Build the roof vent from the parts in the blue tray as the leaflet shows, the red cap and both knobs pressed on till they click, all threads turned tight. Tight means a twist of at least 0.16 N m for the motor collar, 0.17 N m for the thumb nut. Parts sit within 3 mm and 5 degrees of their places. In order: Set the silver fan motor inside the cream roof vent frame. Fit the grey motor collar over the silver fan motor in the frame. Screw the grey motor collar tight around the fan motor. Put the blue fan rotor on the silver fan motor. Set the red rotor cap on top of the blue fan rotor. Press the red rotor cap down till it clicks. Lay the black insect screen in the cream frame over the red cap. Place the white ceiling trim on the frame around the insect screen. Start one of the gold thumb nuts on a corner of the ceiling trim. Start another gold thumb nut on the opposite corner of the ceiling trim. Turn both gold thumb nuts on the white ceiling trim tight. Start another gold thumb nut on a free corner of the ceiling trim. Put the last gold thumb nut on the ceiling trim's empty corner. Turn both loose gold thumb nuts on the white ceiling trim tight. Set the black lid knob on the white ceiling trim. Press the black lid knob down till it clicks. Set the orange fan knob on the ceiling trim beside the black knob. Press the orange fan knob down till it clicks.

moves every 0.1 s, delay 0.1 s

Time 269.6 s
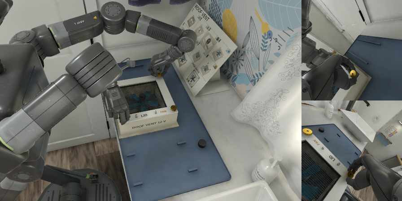C547 R471677395500600500545500411016t516531624i524562626m506562625r489543556l478542551e465585354 L510677459500600500599500484017t514469624i523437625m506438625r490457556l478459551e462614468

hold
R499498499t501511497i498492497m500496499
Rt500509498i498493498m501497499
hold
Ri499492498
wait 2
Rt500505499i499496499m500498499 Lt500494499i500503500m500503499
Rt500501500i499500500m499500500e503504499 Lt500501500i500501500m500501500
Rt500499500i499501500m500501500 Li500499500m500499500
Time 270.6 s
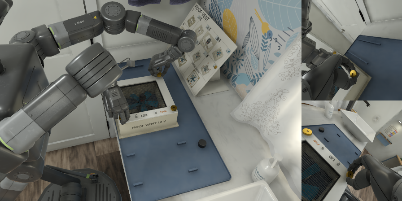C547 R471677395500600500545500411018t516530624i524562626m506563625r489543556l478542551e465585354 L510677459500600500599500484018t514469624i523436625m506437625r490457556l478459551e462614468

R499499499t500498500i500502500m500502500 Lt500502500i500499500m500499500
Rt500498500i500502500m501502500 L499499499t500502500i500498500m500498500
Rt500498500i500503500m500503500 Lt500503500i500498500m500498500
Rt500496500i500506500m500505500r500500503l500499501 Lt500503500i499497499m500497499
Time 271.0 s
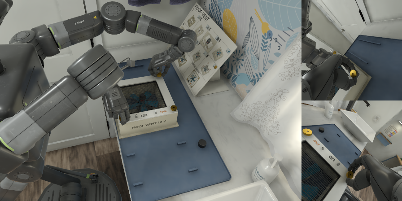C547 R471677395500600500545500411023t516528625i524566626m507566626r489543556l478542551e466586354 L510677459500600500599500484023t514472624i524433625m506435626r490457556l478459551e462614468

Ri500504499r500499504l501498505 Lt500503500i500498500m500496500r500501502l500501501
Rt499498500r500498507l500499504 Lt501502500m500497500r500502504l501503503
Rl500499503 Lr500503504l501502505
R498498499500492500500r500501503l500500502e506505494 L499497499500492500500t501501500r500501505l500500504
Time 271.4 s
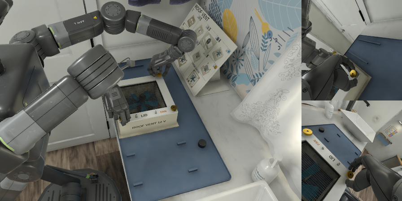C547 R471677395500600500545500411030t515524625i524569625m506570626r490541563l478540556e466586354 L510677459500600500599500484029t514475624i523431625m506431625r490459560l479461554e462614468

R498497499500477500500r500500502e514512485 L499496499500478500500r500500504l500500503
R499496498500461500500r500500502l501500502e523522473 L499495499500464500500r500500504
R499495498500449500500e530536461 L499495499500453500500r500500502l500500502
R499496499500443500500l501500502e531544452 L499496499500446500500r500500502
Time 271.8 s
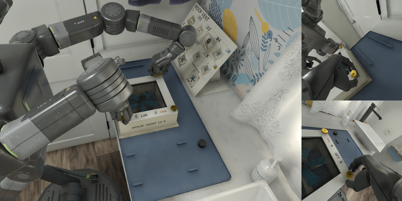C547 R471675395500600499582500443031t515524625i524569625m506570626r490541565l478539558e474594343 L510675459500600500596500529029t515475624i524431625m506431625r490460565l478461558e461616471

R500497499501442500500r500499501e521528449 L498497500500444500500l501500502
R499498499501441500500 L498497500499444500500l501500501e471498540
R498498499500440499500 L497497500499444499500
R498499498500439499500 L497498499499444499500e458495543
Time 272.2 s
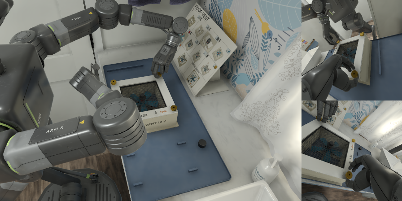C547 R471675395500600500597500522031t515524625i524569625m506570626r490540566l479540559e480600322 L510675459500600500546500589029t515475624i524431625m506431625r490459566l479461559e450616486

R499500498500439500500 L498499499499443500500
R500499498501444500500e493500446 L499498498499447500500
R501499498501451500500 L499498498500454500500e463493525
R501499498500456501500 L498499498500460499500
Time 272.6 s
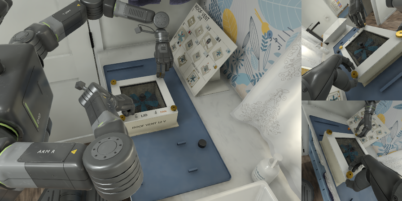C547 R471675394501600499553500585031t515524625i524569625m506570626r490540566l479540559e478600302 L510675459500600500475500597029t515475624i524431625m506431625r490459566l479461559e433613499

R501499499500461501500 L498499499500464499500e473490514
R501498500501466501500 L498499499499468499500
R501498500501469500500e501508494 L499498499499470500500
R501498500501470500500e507533490 L499499499500471500500
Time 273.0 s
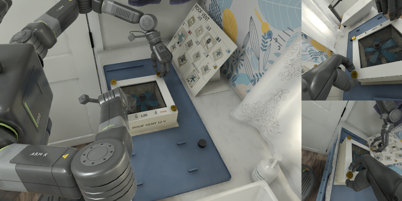C547 R471675395500600499505501600031t515524625i524569625m506570626r490540566l479540559e477598298 L509675459500600499433501575029t515475624i524431625m506431625r490459566l479461559e424609503

R500499499501469500500e510553492 L499499498501471500500
R499500498501467500500e509558498 L499498497500470500500
R499500498500465500500e507556507 L499498498500469500500e495491499
R499500499500464500500e506549516 L498500499500468501500e498504501
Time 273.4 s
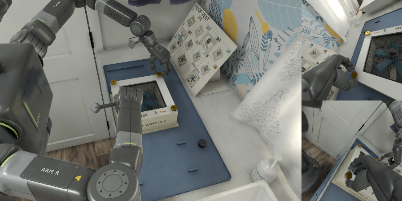C547 R471675394500600500460500592030t515524625i524569625m506570626r490540566l479540559e480620296 L509675459500600500409500541029t515475624i524431625m506431625r490459566l479461559e421604503

R499499500500463499500 L499498500500465500500e501509502
R499502500500461499500 L499499499500463500500e507513500
R500502499500460500500 L500499499500460499500e513514497
R500503499500460500500 L500500498500454500500
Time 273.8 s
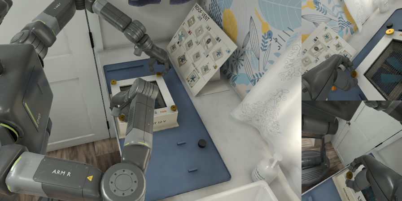C547 R471676395500600500419500559030t515524625i524569625m506570626r490540566l479540559e482629307 L509675459500600500400500491029t515475624i524431625m506431625r490459566l479461559e423608504

R500503499500464500500 L501501498500449500500
R499502499500477500500 L501502498500452500500
R499500498 L500502498501461499500
R499499498500499499500 L498501498501478500500
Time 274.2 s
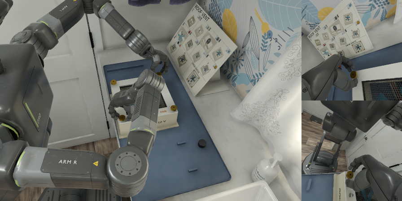C547 R472677395499600500404499527030t515524625i524569625m506570626r490540566l479540559e483631316 L510676459501600500426500433029t515475624i524431625m506431625r490459566l479461559e436608496

L498499499500492500500
hold
L499499500
hold
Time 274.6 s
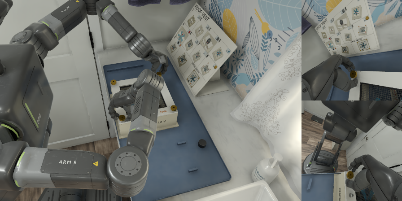C547 R471677395500600500404500528030t515524625i524569625m506570626r490540566l479540559e483630316 L509676459501600500431500428029t515475624i524431625m506431625r490459566l479461559e437608495

hold
hold
R499500498
hold
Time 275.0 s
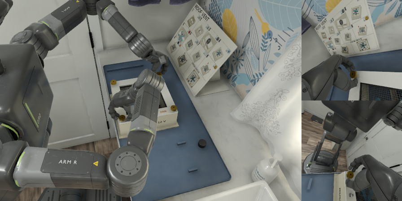C547 R472677395500600500404500528030t515524625i524569625m506570626r490540566l479540559e483630316 L510676459500600500431500428029t515475624i524431625m506431625r490459566l479461559e437608495

hold
Rt500501500m500499500 L499499499i500501500m501501500
R500499499t500506500i500495500m500494500 Lt500496500i500505500m501505500
L498499499i500505500m500505500
Rt500505500i500495500m500494500 Lt500496500i500505500m500505500
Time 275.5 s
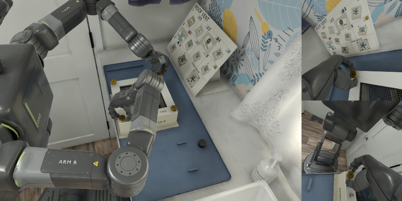C547 R472677395500600500404500528024t515528625i524567625m506566626r490540566l479540559e483631316 L509677459501600500430500428024t515473624i524434626m507434625r490459566l479461559e437608495

Rt500504500i500495500m500499500 Lt500497500i500504500m500504500
Rt500503499i499499500m500497499 Lt500497501i500501500m500501500
R499499499500502500500t501507498i499498499m500495498r500500497l500500498 L499499498500502500500t500498500i500502499m500502499
R499499499500514500500t501509497i499497498m500494497 L499499498500514500500t501493498i499505498m500505498r500500498l500500499e490499507
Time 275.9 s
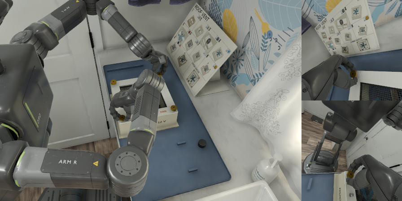C547 R472677395500600500404500529019t515531624i524564625m507564626r490540565l479540559e483631316 L509677459500600500430500429020t515471625i524436626m507436626r490459566l479461559e437608495

R499499499500528500500r500500497l501500497 L499499499500529500500t501488496i499508498m499507497r500500497l500500497
R499499499500541499500t500510497i499495499m499494498r500500497 L498498499500543500500t501487496m499507497r500500497
R499499498500548499500l501501498e494492460 L498498499500550500500t501486496i499508498m500507497r500500497l501499497e466506520
R499498498501547500500r500500497l500500498 L498498499500549499500r500500497
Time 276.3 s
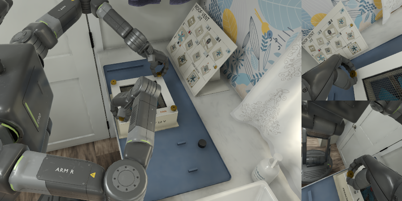C547 R472677395501600499431501572017t515531624i524563625m506563625r490540562l479540555e482629303 L509677459499600500403499474017t516469624i524437626m506437625r490460562l479460556e426610502

R499498499501542500500e494482472 L499498499500544499500t500488496r500500497l501499498
R499499499501538500500t501510497i499494498m500494498r500501497l500500498e495475480 L499499499500540500500i498509497m500508497r500500497l500500498
R499498499501536500500t501509498i499495499l500501498 L499498499500537500500
R499498499501535500500r500501498l500501498 L499498499500535499500r500499497l500500498
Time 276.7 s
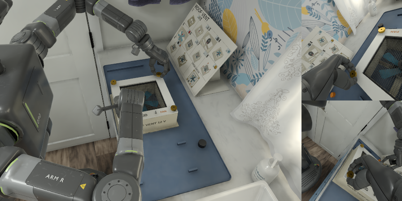C547 R472677394501600500480500598017t515531624i524563625m506563625r490541558l478540553e479621294 L509677459500600500405499532017t515470624i523438625m507437625r490460559l479460553e420611505

R499499499500535500500r500501498l500501498e499478500 L499498500500535499500
R499499499500536500500m500495498 L499498499500537500500e508522500
R499499499500538500500 L499498499500540500500t501487496i499508498m499507498r499499499l500499499
R499499499500540500500r500502499l500501500 L499498500500542500500e521529491
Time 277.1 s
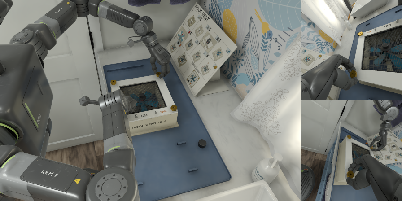C547 R471677394500600499530501595017t514531624i524563625m506563625r490541556l478541551e479615295 L509677459500600500433500575017t515470624i523438625m506438625r490458557l479459552e423619505

R499499499500546500500 L500498499500548500500
R499499499501552500500t501512497i499494498m500494498 L499499499500553500500
R499499500501555500500t502513496 L500498499500556499500
R499499500500555500500i499493498m500493498e507504557 L499499499500556499500e545501466
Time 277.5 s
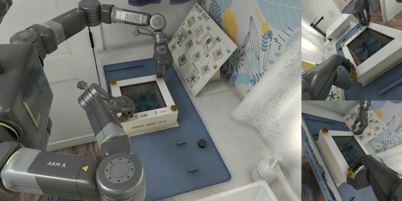C547 R471677395499600500584500555017t514532624i524563625m506563625r490543556l478542551e483618308 L509677459500600500498500600017t516470624i524438626m506438625r490458556l478459551e437626497

R499499500500555499500m500493497e503498560 L499499499501557500500
R499499500499555499500t502514496 L500498499502557500500
R499499499499555500500i499494498e492475555 L500498499502557500500
R499499499500554500500e491476547 L499499498501556500500e530491460
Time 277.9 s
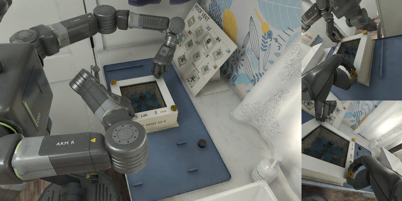C547 R471677395500600500598500481016t514532624i524563625m506563625r490543556l478542551e482616331 L510677459500600499570501571017t516470624i524438626m506439625r490458556l478459551e454624481

R499498499500553500500 L499498498501555499500t499486496r500499499e523479466
R499499499500549501500e494508527 L500498499502551499500e516473472
R499499499500535501500 L500498499502537500500
R499498499500519500500e496497510 L500498499502520500500
